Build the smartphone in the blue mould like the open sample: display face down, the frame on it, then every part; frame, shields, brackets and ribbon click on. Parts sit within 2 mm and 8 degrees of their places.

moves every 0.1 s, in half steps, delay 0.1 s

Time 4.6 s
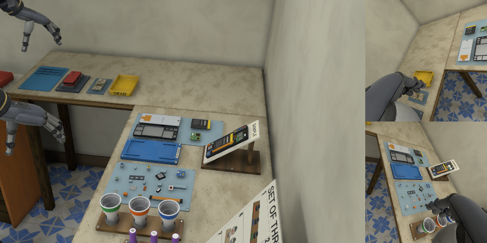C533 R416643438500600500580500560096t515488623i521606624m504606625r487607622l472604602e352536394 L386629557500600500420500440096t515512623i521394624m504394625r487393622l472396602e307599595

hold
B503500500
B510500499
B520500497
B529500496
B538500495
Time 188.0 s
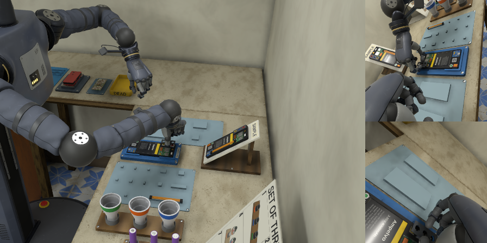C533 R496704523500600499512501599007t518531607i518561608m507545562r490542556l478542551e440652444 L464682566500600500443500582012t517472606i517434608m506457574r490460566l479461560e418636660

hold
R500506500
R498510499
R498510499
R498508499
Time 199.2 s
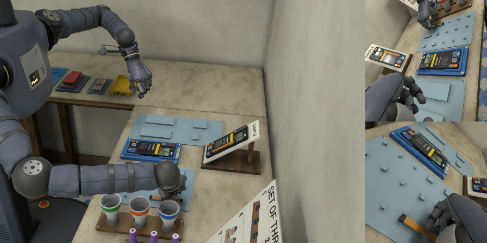C533 R496710460500600500513500599000t517535606i518556609m506543574r490540566l479539560e421653417 L464682567500600500443501582012t517472606i517434608m506457574r490460566l479461560e418637660

Ri501497497
Rt500504499i500497499m500500497r500500497
Rm500500497r500500497l501500497
Rm500500497
Rm500500497r500500497
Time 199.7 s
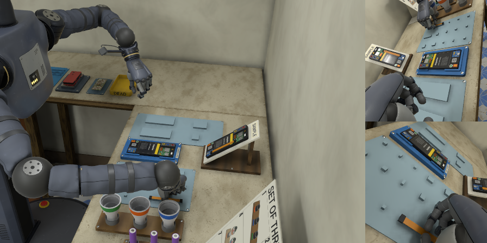C533 R496710459500600500513500599000t518536606i519555608m506543569r490540561l479539555e421653417 L464682566500600500443501582012t517472606i517434608m506457574r490460566l479461560e418637660

Rm500500497r500501497l500501498
R500498500
R500490500m500501498r500501498
R500474503t501504498i501496498m500501498r500501499l500501499
R497460510
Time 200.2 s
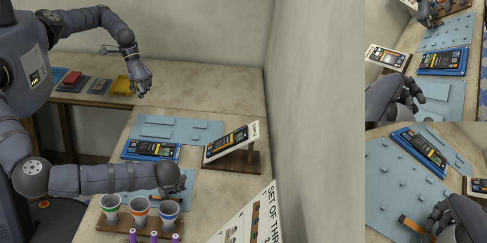C533 R496708460500600500513500599000t517536606i519555608m506544565r490541558l479540553e421652417 L464682566500600500443500582012t517472606i517434608m506457574r490460566l479461560e418637660

R488450531
R480446558500502500500e497478488
R472460585500504500500e499488494
R467480601e503498502
R463494608500504500500e510504510
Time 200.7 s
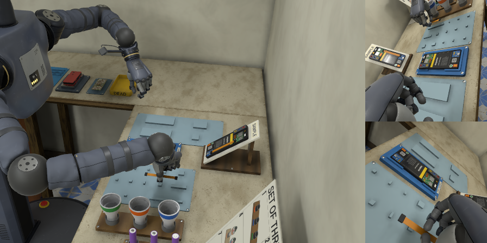C533 R490697477500600500515500599000t518536606i519555608m506545565r490542558l479541552e421648415 L464682566500600500443501582012t517472606i517434608m506457574r490460566l479461560e418637660

R464500607501504498500e515506517
R464502607501504498500
R462504607
R465516602500504500500
R471528589
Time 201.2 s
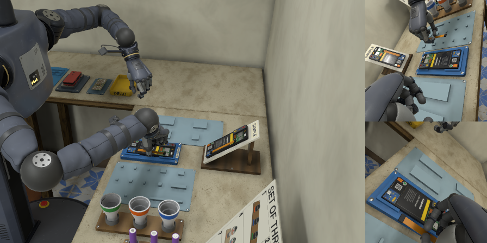C533 R480699506501600499519501598000t518536606i519555608m506545565r490542558l479541552e426651422 L464682566500600500443500582012t517472606i517434608m506457574r490460566l479461560e418636660

R481534556
R491532524
R498520506
hold
hold
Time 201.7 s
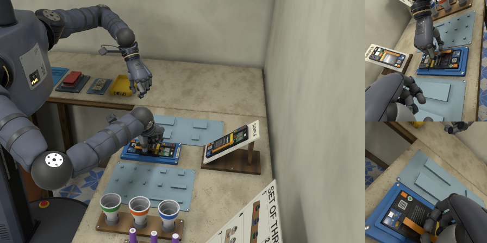C533 R477705514501600500519500598000t518536606i519555608m506545565r490542558l479541552e428655427 L464682566500600500443500582012t517472606i517434608m506457574r490460566l479461560e418636660

hold
R501506498501496498500
R501512498500494497500
R501510498
R500508500
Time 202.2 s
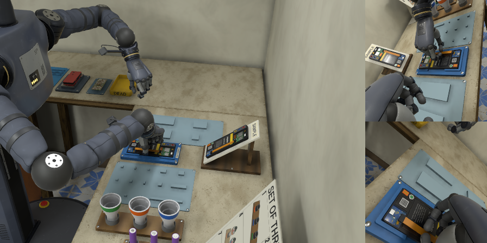C533 R478707514502600499516500599000t518536606i519555608m506545565r490542558l479541552e428656427 L464682566500600500443500582012t517472606i517434608m506457574r490460566l479461560e418636660

R500506500
R498504499
R498504499
R500504500t501503498i500498499r500501499
R500504500t500501500i500499500r500500499
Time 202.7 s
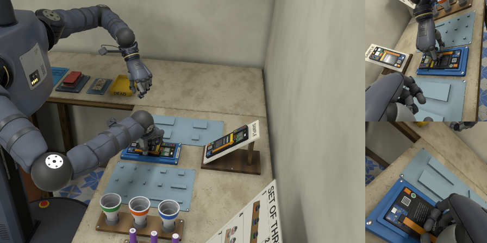C533 R478708514502600500517500599000t518536606i519555608m506545565r490542558l479541552e428656427 L464682566500600500443500582012t517472606i517434608m506457574r490460566l479461560e418636660

Rt500499500i500501500r500499500
Rt500498500i500503500r500500501
Rt500496501i500504500
R500502500
Rt500498500i499503501
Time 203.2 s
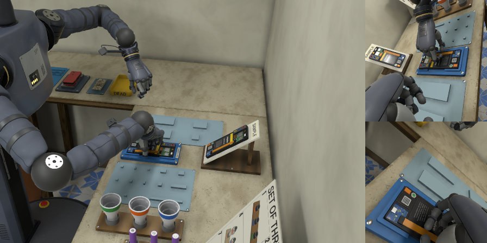C533 R478708514502600500517500599003t517533606i519558607m506544565r490542558l479541552e428657427 L464682566500600500443500582012t517472606i517434608m506457574r490460566l479461560e418636660

Rt500498500i499503501
hold
hold
Ri500502502
Rt500502500i500502502
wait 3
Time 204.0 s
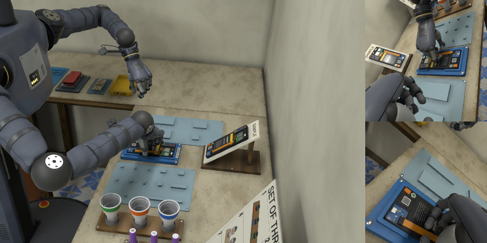C533 R478708514502600500517500599003t517534606i518559608m506544565r490542558l479541552e428657427 L464682566500600500443501582012t517472606i517434608m506457574r490460566l479461560e418636660

Ri499503502
hold
hold
hold
L500500500
hold
hold
hold
Ri500503502
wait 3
R500494500
R500488503500498500500
R505486507506498499500i499502500m500500501r500499500l500500501e504492498
R510486510514496498500i500499498m500499505r500500502l500499504
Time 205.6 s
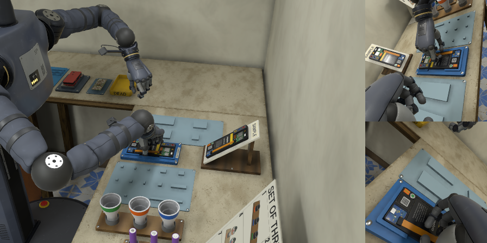C533 R478706514502600500516499599005t517534606i518562610m506545565r490542558l479541552e428656427 L464682566500600500443500582012t517472606i517434608m506457574r490460566l479461560e418637660

R518486516528492497500t500499500m500500506r500500502l500499503
R524486521544486496500m500500506r500497504l500500503
R527486524548486497500m500500505r500498504l500500502
R528488522545488497500m500500502
R522500517527492498500m500500502r500500502l500500502
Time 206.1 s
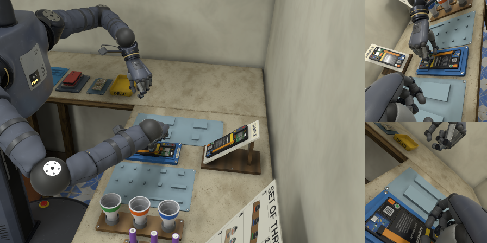C533 R484702521502594533506467594005t517533606i518561608m506544573r490539563l478540557e425665430 L464682566500600500443500582012t517472606i517434608m506457574r490460566l479461560e418637660

R511510511r500500502
R505512507l500500501
R502512501500500500500r500501501l501499501
R500508500l501499501
R500504500500502500500
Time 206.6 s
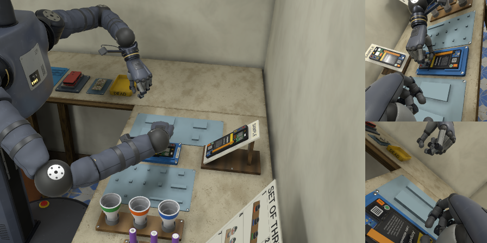C533 R486704523502591541503459591005t517533606i518561608m506544574r490540566l479540559e425668434 L464682566500600500443500582012t517472606i517434608m506457574r490460566l479461560e418637660

R501502498500506500500
R501500496500510500500
R501500496500510500500
R502500497500510500500
R501500498
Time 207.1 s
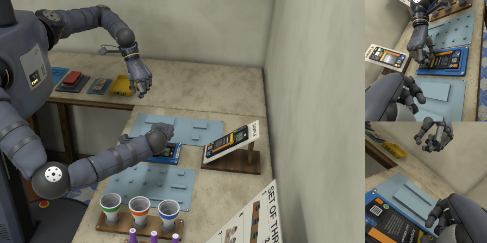C533 R487705522505591540510459591005t517533606i518561608m506544574r491540566l479539559e424668431 L464682566500600500443500582012t517472606i517434608m506457574r490460566l479461560e418637660

R501500498500502500500
R500496500
R500492500
R500486500
R500486500
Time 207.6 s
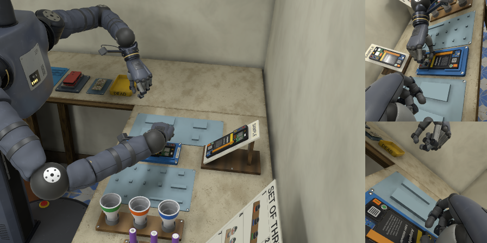C533 R487704522505591540512459591005t517533606i518561608m506544574r491540566l479539559e424668431 L464682566500600500443500582012t517472606i517434608m506457574r490460566l479461560e418637660

R500490500
hold
hold
hold
R492498501
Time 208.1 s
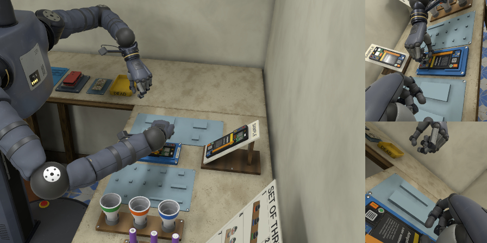C533 R487702522505591540511459591005t517533606i518561608m506544574r491540566l479539559e424667431 L464682566500600500443500582012t517472606i517434608m506457574r490460566l479461560e418637660

R482496501
R468498502e486494479
R458500505
R468506502
R483514502502500501500
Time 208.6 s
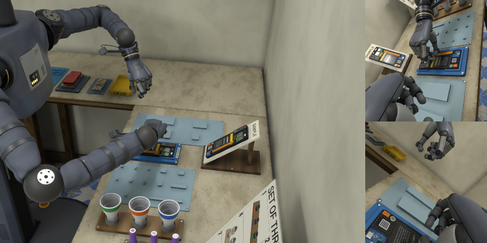C533 R479702523506591540511459591005t517533606i518561608m506544574r491540566l479539559e420667426 L464682566500600500443501582012t517472606i517434608m506457574r490460566l479461560e418637660

R494514501
R500512500
R500510500
R500510500
R500512500
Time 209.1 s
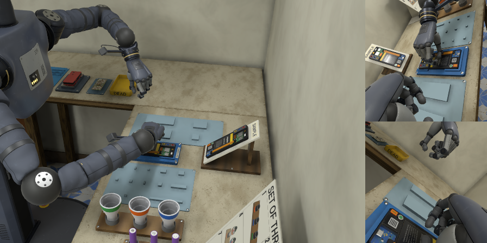C533 R478705523505591541512459590004t517533606i518561608m506544574r491540566l479539559e419668427 L464682566500600500443501582012t517472606i517434608m506457574r490460566l479461560e418637660

R499516502
R499520502t500499501
R499522502
R499522502
Rt501497502
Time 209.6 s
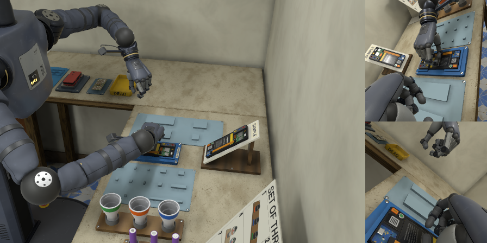C533 R478705523506592540512460591003t517535605i518561608m506544574r491540566l479539559e420668427 L464682566501600500443501582012t517472606i517434608m506457574r490460566l479461560e418637660

Rt501497503
hold
Rt500496503
R498518503
R498514503t500495502
R499504502
R499494502502500501500
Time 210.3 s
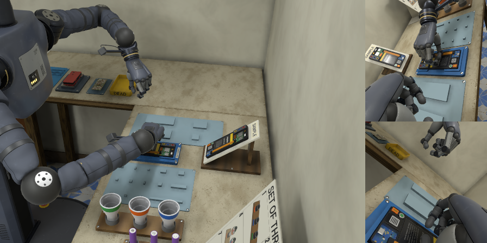C533 R478705523505592539512460591004t517534607i518561608m506544574r491540566l479539559e420668427 L464682566500600500443501582012t517472606i517434608m506457574r490460566l479461560e418637660

R498474499499502502500
R498448496493506502500
R496432479483512502500t499493499i498509500
R493426454475516503500t499489500i498513500e509422456
R491438427469520507500t499490500e497418449
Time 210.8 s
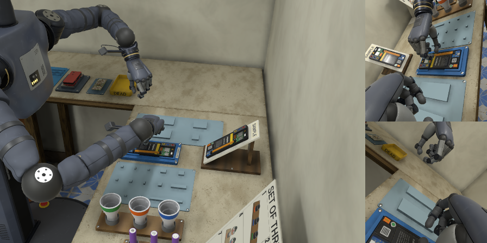C533 R478694519506595530518469593013t517527608i517566608m506544574r491540566l479539559e422657421 L464682567500600500443501582012t517472606i517434608m506457574r490460566l479461560e418637660

R489462407467522510500t499495499
R487486396469520511500
R487500396473518512500
R491508414481512508500
R493512444490506503500
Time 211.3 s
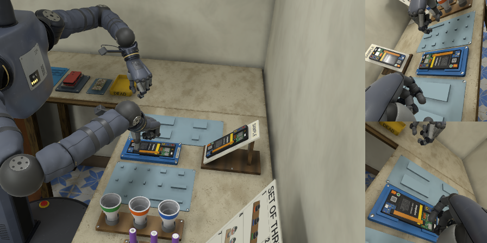C533 R475687493501600503537497593025t516519607i516574608m506544574r491540566l479539559e414644409 L464682566500600500443501582012t517472606i517434608m506457574r490460566l479461560e418637660

R495512471
hold
R501502498
hold
hold
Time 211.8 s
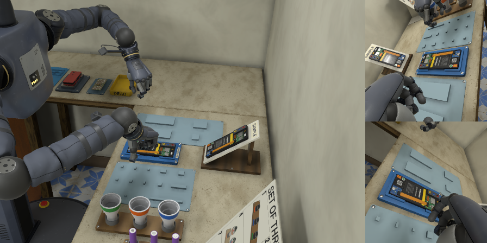C533 R474689487500600500538500592025t516519607i516574608m506544574r491540566l479539559e412644407 L464682566500600500443500582012t517472606i517434608m506457574r490460566l479461560e418637660

hold
hold
hold
hold
hold
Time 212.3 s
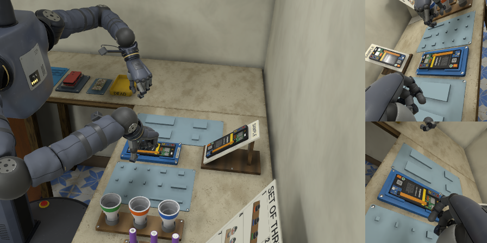C533 R474689487500600500538500592025t516519607i516574608m506544574r491540566l479539559e412644407 L464682566500600500443500582012t517472606i517434608m506457574r490460566l479461560e418637660

hold
hold
hold
hold
hold
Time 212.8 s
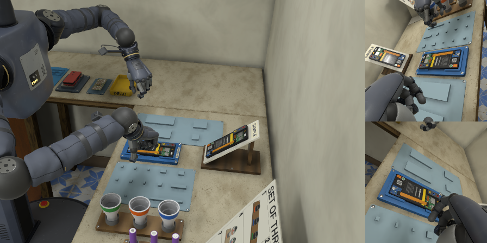C533 R474689487500600500538500592025t516519607i516574608m506544574r491540566l479539559e412644407 L464682566500600500443500582012t517472606i517434608m506457574r490460566l479461560e418637660

done
